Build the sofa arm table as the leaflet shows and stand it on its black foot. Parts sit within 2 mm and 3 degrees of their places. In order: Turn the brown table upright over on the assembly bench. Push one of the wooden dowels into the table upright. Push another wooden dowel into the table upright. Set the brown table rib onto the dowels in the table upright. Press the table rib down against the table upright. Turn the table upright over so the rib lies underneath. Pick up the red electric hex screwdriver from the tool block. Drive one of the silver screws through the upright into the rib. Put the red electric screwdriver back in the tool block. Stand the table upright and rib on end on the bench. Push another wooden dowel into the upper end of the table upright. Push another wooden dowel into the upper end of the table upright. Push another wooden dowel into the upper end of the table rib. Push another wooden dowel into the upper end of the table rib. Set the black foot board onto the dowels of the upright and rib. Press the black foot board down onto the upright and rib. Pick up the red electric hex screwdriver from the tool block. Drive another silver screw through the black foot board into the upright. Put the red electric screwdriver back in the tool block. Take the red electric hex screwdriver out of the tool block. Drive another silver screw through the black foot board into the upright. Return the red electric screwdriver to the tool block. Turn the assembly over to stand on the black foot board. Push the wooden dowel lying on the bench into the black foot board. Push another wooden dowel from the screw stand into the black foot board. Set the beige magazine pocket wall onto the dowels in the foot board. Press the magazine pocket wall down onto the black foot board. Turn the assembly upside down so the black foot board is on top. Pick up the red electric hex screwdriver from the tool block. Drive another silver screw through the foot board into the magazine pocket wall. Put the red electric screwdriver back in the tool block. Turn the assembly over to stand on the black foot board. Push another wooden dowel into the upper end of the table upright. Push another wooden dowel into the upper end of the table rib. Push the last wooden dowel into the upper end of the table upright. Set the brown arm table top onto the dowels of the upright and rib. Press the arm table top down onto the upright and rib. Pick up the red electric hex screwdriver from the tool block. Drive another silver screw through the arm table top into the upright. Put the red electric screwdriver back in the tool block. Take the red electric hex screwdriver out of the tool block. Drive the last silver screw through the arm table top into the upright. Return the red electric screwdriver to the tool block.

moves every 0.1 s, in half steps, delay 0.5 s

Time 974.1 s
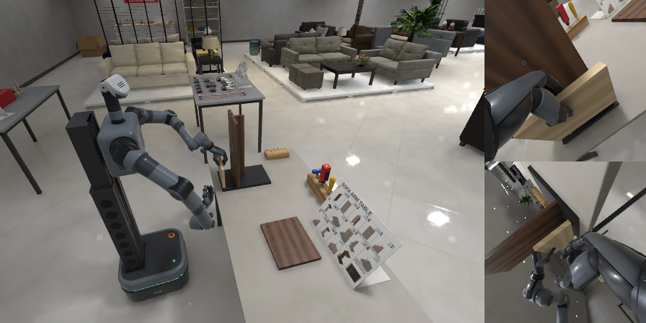C533 R443735541497423564530561574037t517520623i526574624m506574624r485574621e429675467 L461724592503600499401502485011t517466623i525438625m506439624r486440620e369668651

L498494498
L498492498e502490504
L500488498
L500486498500502500500
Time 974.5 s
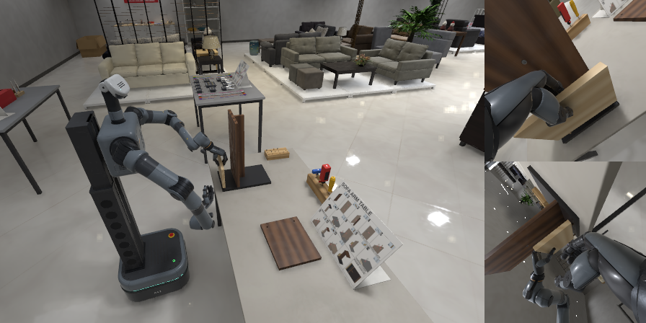C533 R443735541497423564530561574037t517520623i526574624m506574624r485574621e429675467 L461724591503600499401502483011t517466623i525439625m506439624r486440621e369668650

L500486498
L498490500
L498494502
L500494502
hold
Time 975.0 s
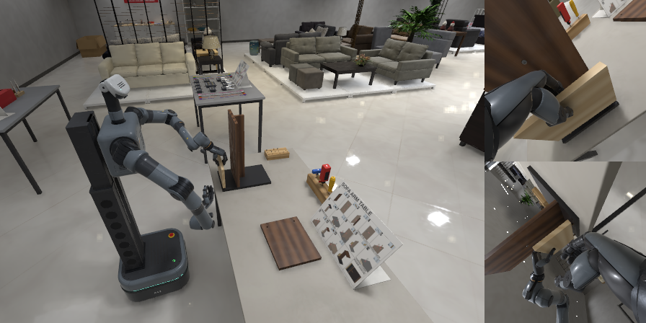C533 R443735541497423564530561574037t517520623i526574624m506574624r485574621e429675467 L460724591502600499401502484011t517467623i525438625m506439624r486440620e369667651

hold
L498496500
hold
hold
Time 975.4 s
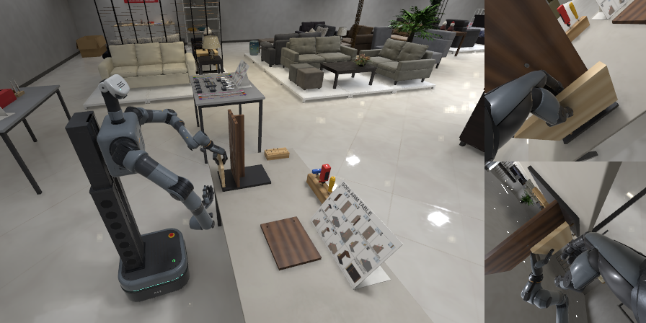C533 R443735541497423564530561574037t517520623i526574624m506574624r485574621e429675467 L460722591502600499401502484011t517467623i525439625m506439624r486440621e369666651

L500500502
L498502504498498498500
L498502506
L498502506500498500500
L498500504500498500500
hold
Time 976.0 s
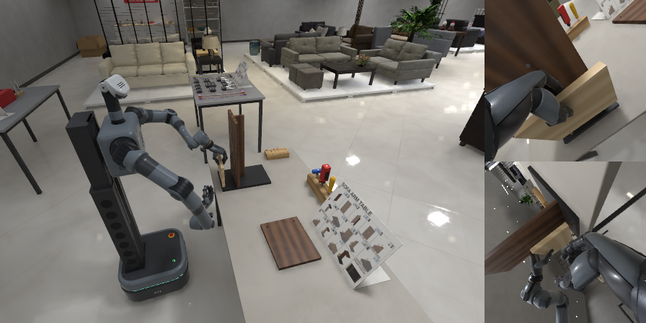C533 R443735541497423564530561574037t517520623i526574624m506574624r485574621e429675467 L461722591502600499401502484011t517467623i525439625m506439624r486440621e369666651

hold
L498498498498498500500
L498500498
L498500498500498498500
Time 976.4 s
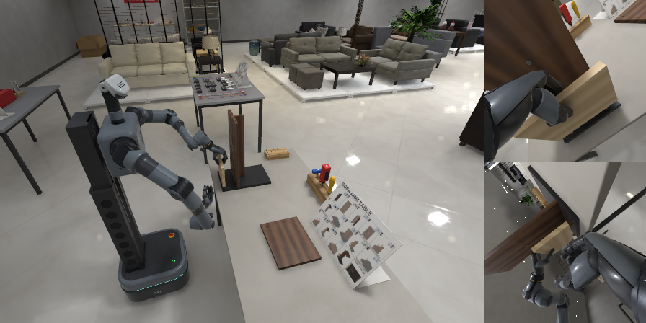C533 R443735541497423564530561574037t517520623i526574624m506574624r485574621e429675467 L460723593503600498402503483011t517467623i525439625m506439624r486440621e368667652

L500498500
L500496500500500500500
hold
hold
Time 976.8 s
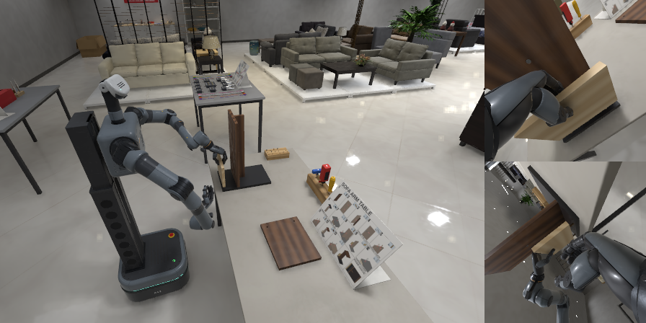C533 R443735541497423564530561574037t517520623i526574624m506574624r485574621e429675467 L460723592503600497402502482011t517467623i525439625m506439624r486440621e368667652

L498498500
hold
L498500500
L500502500
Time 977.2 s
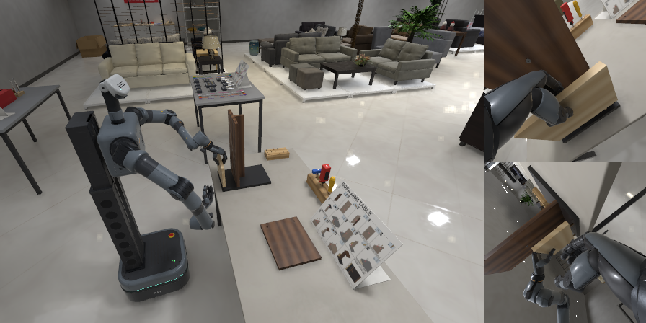C533 R443735541497423564530561574037t517520623i526574624m506574624r485574621e429675467 L460723592504600497402503481011t517467623i525439625m506439624r486440621e368668651

L500502500i498528487r501507497
L498500500
L498500500
L498502500
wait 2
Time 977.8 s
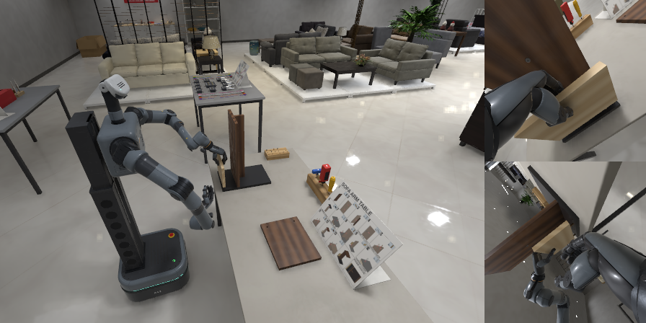C533 R443735541497423564530561574037t517520623i526574624m506574624r485574621e429675467 L460724592504600497402503481011t517467623i525439625m506439624r486440621e368668651

L500500500
hold
L500502500
L500504502
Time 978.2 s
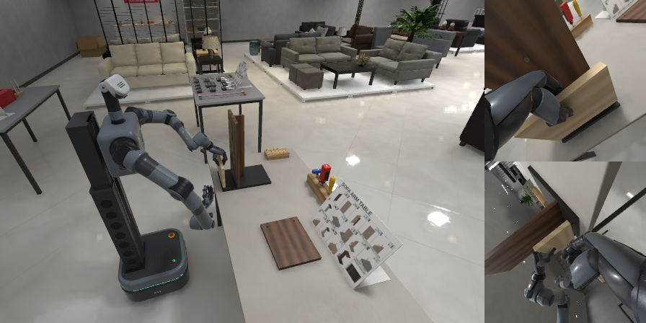C533 R443735541497423564530561574037t517520623i526574624m506574624r485574621e429675467 L460725592504600497402503482011t517466623i525439625m506439624r486440620e368668651

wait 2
L500506500
L498510500
L498514502
L498516502
L500518502
L500522502500500502500
L498524502
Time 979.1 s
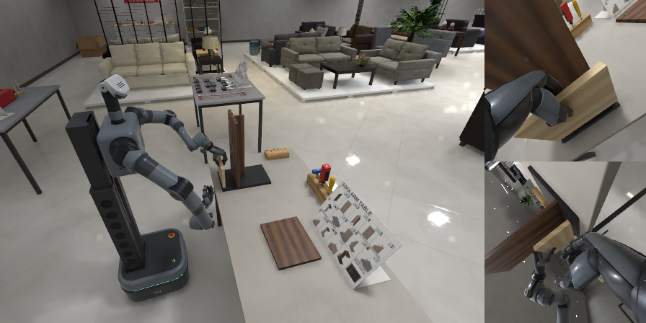C533 R442735541497423564530561574037t517520623i526574624m506574624r485574621e429675467 L460725592504600497402503482011t517466623i525439625m506439624r486440620e368668651

L498526502
L498526502
L498526502i498528486m500514494r500505498
hold
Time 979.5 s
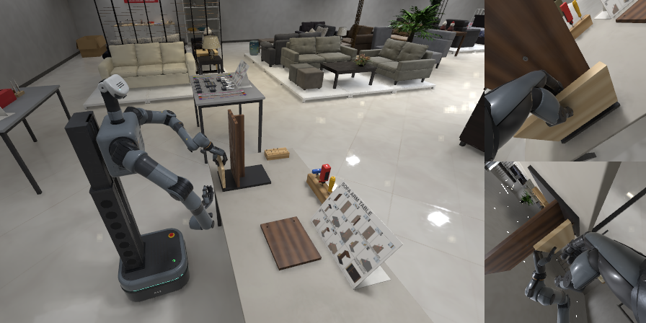C533 R442735541497423564530561574037t517520623i526574624m506574624r485574621e429675467 L460725592505600497402504482011t517467623i525439625m506439624r486440620e368669651

hold
R504498508510506512500t500505500i500495500m500495500r501494500 L498518502
R504494514520512522500t500511500i499490500m500489500r501489500 L498510502t504465484i498522491m500511496r500504499
R504492516522514526500t500511500i499489500m500488500r501488500 L498504502t501487496i499508498m500504499r500501500
R502492516522514526500t500502500i500498500m500499500r500495500 L498500500t500501500i500499500m500500499r500499500
R500492516524512526500t501512497i500494499m500497499r500496500 L498500500t500501500m500499500
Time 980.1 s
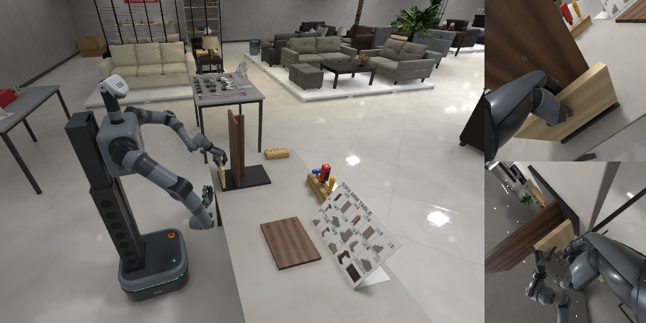C533 R442735541497423564530561574037t517520623i526574624m506574624r485574621e429675467 L460726592505600497402504482011t517466623i525439625m506439624r486440620e367669651

R500490516524514526500t499500500i500498500m500498500 Lt500499499m500500499
R502490516524514526500t499502500i500496500m500495500 Lt500499500
R500490516524514528500t500502500i500498500m500499500 Lt500503500i500497500m500497500r500496500
R500490514522512528500t503523491i499487495m500494497 L498492500t500510500i501491499m500490500r499489500
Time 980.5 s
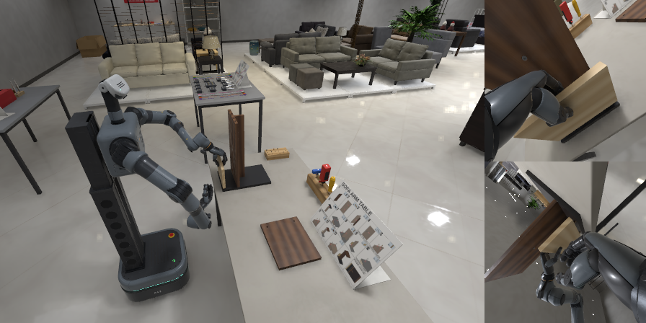C533 R443733542512417555528556578020t517528624i525565625m506565625r486564621e427679467 L460726592504600497402503482012t517467623i525438625m506439624r486440621e367669651

R500490514522512526500t500501500i500499500m500499500 L498482500t499515500i501486499m500485500r499486500
R502490516524512526500t501512496i499493498m500495499 L500470502t499510500i501491499m500490500r499491500e504480506
R502488516524512526500t499490504i500505502m500502502 L500464502t500504500i500497500m500497500
R502488516524512526500 L500456502
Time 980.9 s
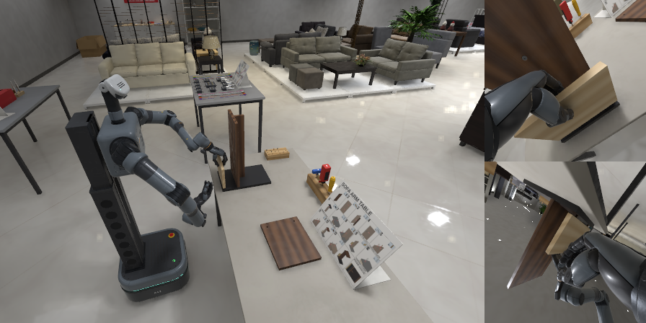C533 R445731546536413534526545586013t517532623i525561624m506561624r486561621e422685468 L460726592504600497402503482016t518469623i525436625m506437624r486439621e367669651

R502488516524512526500t499491503 L498450500i500502501
R502488516524512526500e492512510 L498448502
R502488516524512528500e494510510 L496448506t500498500i500502500m500502500r500502500
R504486516524510528500 L482466532502508496500t500492501i499507500m500507501r501508500
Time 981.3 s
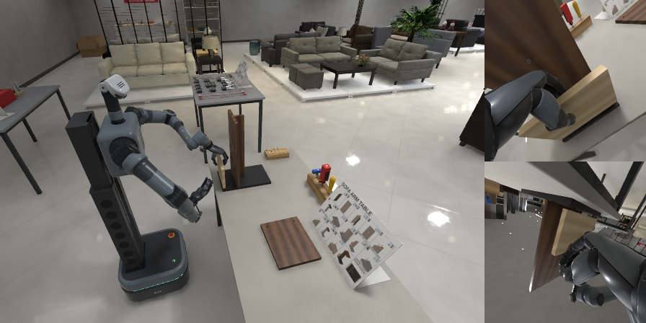C533 R446729548554418517526536590000t517541621i524556623m506558624r486561621e420688469 L460722592504600497402503482040t517481623i526424624m506425624r485426621e368667652

R504488514522510526500 L470482558504516492500t500489501i499512500m500511501r501511500
R502486516522510526500 L462492570504518490500t500489500i499512500m500511500r501511500e418462542
R502486518524510526500 L462494568504518490500t500495499i500504499m500502499r501506500
R504486514526510526500 L472510550504514494500t502480493i499511496m500506497r500504500
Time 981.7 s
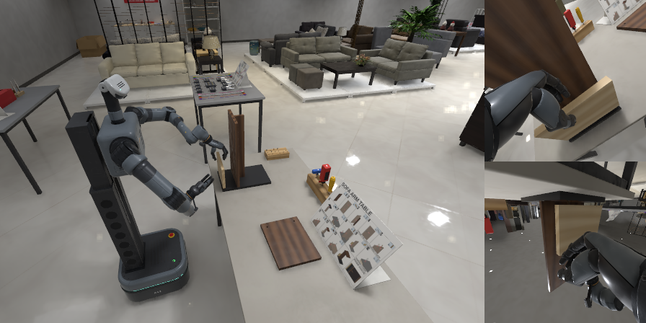C533 R447727551570429497529525593009t517534623i525560624m506560625r486561621e418692471 L459712593504600497402503482039t517481623i526426625m506426624r485426621e368662654

R504486512524510526500 L484524528502508496500t500497500i500502500m500503500
R506486514524510528500 L494520512t501488496i499508498m500505499
R506486514524510528500 Lt502479490i499514495m500507498
R504486514524508526500 Lt499502500i500499500m500500501
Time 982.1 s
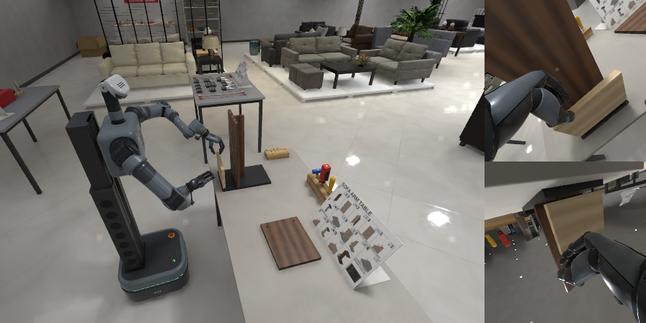C533 R448724554582447480532514594010t517534623i525560624m506560625r486561621e416694472 L454706603509600499401509491019t517471624i525436625m506436625r486436621e356656661

R504486514526508526500 Lt500500501i500500501m500500501
R506486512526510526500e494506510 L500500500t500512505i500494502m500496502
R506484512524510526500e496504510
R506484512524508526500
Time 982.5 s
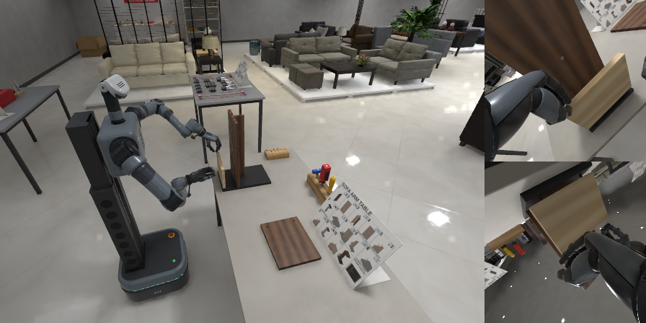C533 R450722557589473464538503592010t517534623i525560624m506560625r486561621e413697474 L450709611513599500401513498000t518459621i524444623m506441623r486440621e347653664

R506486512526508526500
R508484512526508526500
R508484512526508526500
R508484512526508526500
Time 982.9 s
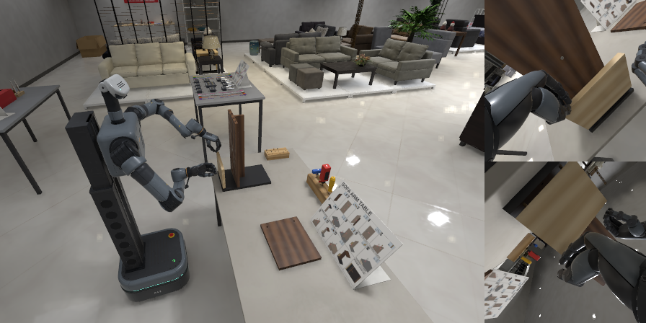C533 R451720559589496455544495589010t517534623i525560624m506560625r486561621e411699475 L450709611513599500401513498000t517459621i524444624m506441624r486440621e347653664

R508486512526508526500
R508486510526508526500
R508484510526508524500
R508484510526508524500e496506512
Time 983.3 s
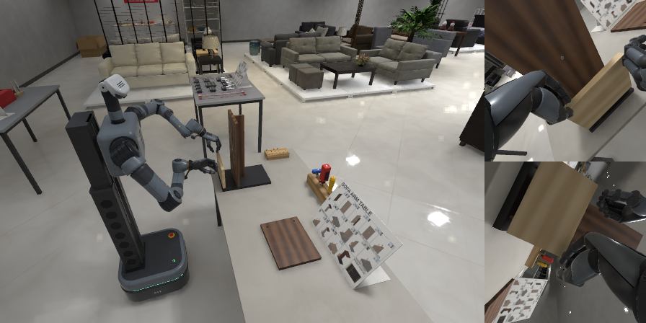C533 R453717562583526451553487584010t517534623i525560624m506560625r486561621e408701477 L450709611512599500401512498010t517466624i525439625m506440624r486440621e347653664

R508486510526508526500e496506512
R510486510526508526500e492506514
R508486510526508524500
R508486510526508524500
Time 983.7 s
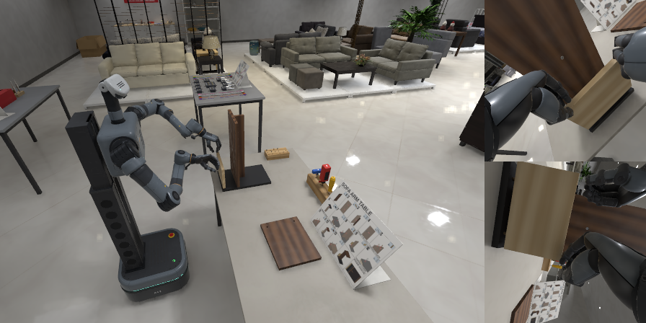C533 R454715564574549454560483578010t517534623i525560624m506560625r486561621e407703479 L450709611512599500401512498010t517466624i525439625m506440624r486440621e347653664

R510486510528508524500
R510486510528508524500
R510488508528508524500
R510488508528508524500
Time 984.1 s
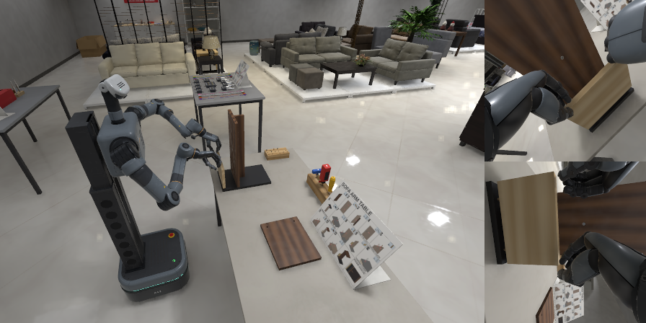C533 R456712567559571461568481570010t517534623i525560624m506560625r486561621e405704482 L450709611512599500401512498010t517466624i525439625m506440624r486440621e347653664

R510488508526508524500
R510488508526508524500
R508490508528508524500e492504512
R508504508526508522500e500500496
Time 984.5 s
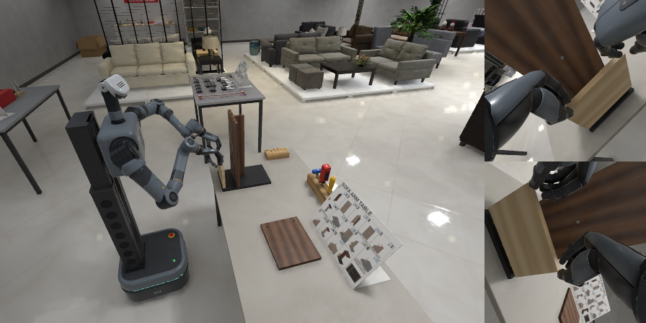C533 R457710570542587475576481562010t517534623i525560624m506560625r486561621e402706485 L450709611512599500401512498010t517466624i525439625m506440624r486440621e347653664

R508516506520506516500e504498484
R506514502512504510500e504498486
hold
hold
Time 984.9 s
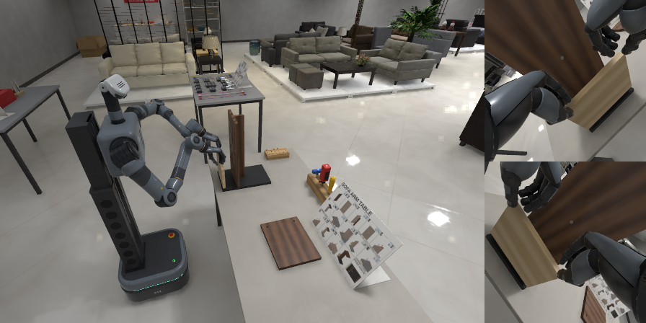C533 R459708572524597492583484554010t517534623i525560624m506560625r486561621e399707489 L450709611512599500401512498010t517466624i525439625m506440624r486440621e347653664

hold
R498510498 L502508500
R498520496 L506516500
R498520496 L508518500
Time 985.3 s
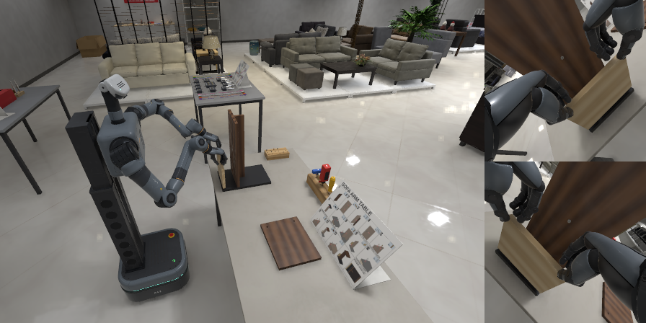C533 R460710574510599506587488547010t517534623i525560624m506560625r486561621e400707487 L450709611512599500401512498010t517466624i525439625m506440624r486440621e347653664

R498516498 L506518502
R500514498 L504516500
R500512498 L502512500
R500512500 L500510500
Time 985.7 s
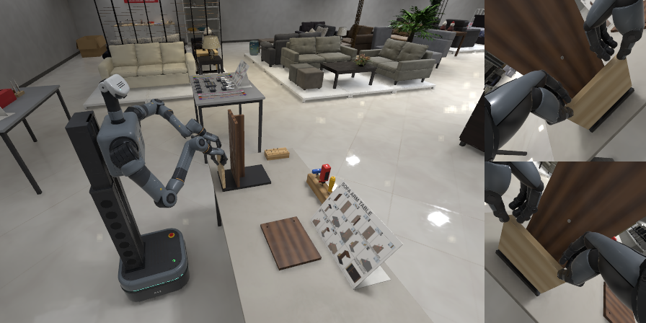C533 R460711574511599506587488547010t517534623i525560624m506560625r486561621e399708486 L450711611512599500401512498010t517466624i525439625m506440624r486440621e347654663

R500518500 L500512502
R502522500 L500518502
R502526500i500501501m500501501 L502522502
R504528500 L502524502m500499501
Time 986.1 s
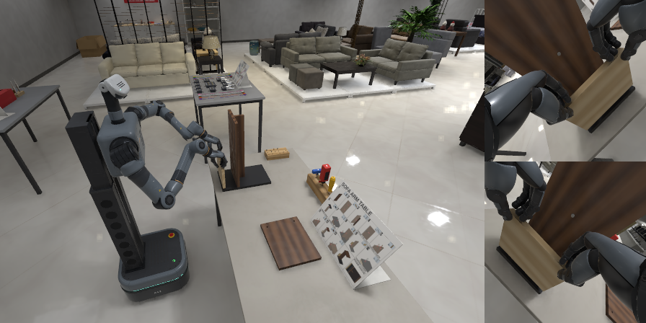C533 R460714573511599506587488547010t517534623i525560624m506560625r486561621e398708485 L452714611512599500401512498010t517466624i525439625m506440624r486440621e348656663

R504532500m500502501 L502526502
R504536500i500502501 L502528502i500499501
R504538500 L502532502
R504542500i500503501m500503501 L502534502m500498502
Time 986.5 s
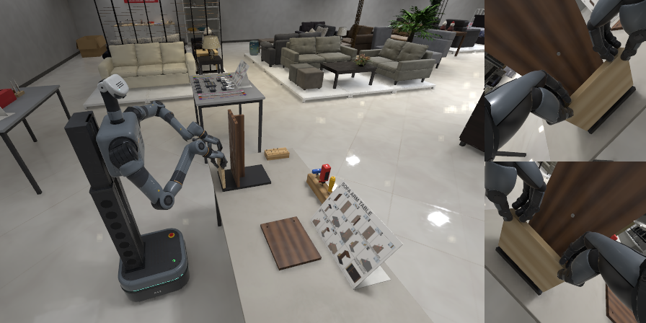C533 R459715573512599507587486547009t517534623i525560624m506559624r486561621e397708485 L452714611514599500401514498010t517466624i525440624m506440624r486440621e348657663

R506544502 L502536504i500498501m500497502
R506548502i500504502m500504502 L502540504i500497501
R506550500 L502542504
Ri500505502 L504544504i500496502m500496503
